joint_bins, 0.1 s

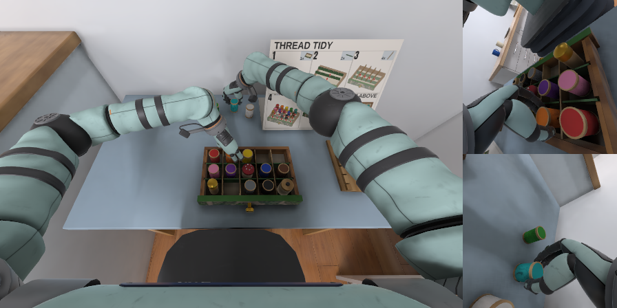R joints 87 15 -80 30 124 -54 -43, 675 -10 47, 21 -14 -97, 27 96 -8, 30, tips 13 16 105, 18 59 106, 3 58 106. L joints 71 39 -68 98 121 -76 -53, 417 2 56, 20 -11 -97, 70 71 7, 33, tips 12 -15 104, 18 -61 106, 3 -60 105. Torso joints 241. Base. Head 0 52. Camera 134 0 531, 51 0 -86, 0 -100 0

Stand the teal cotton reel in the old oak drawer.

128 128 128 128 128 128 128 47 128 131 127 128 126 127 128 128 128 130 129 129 130 131 127 130 142 129 128 128 128 128 128 128 127 128 128 128 128 128 128 128
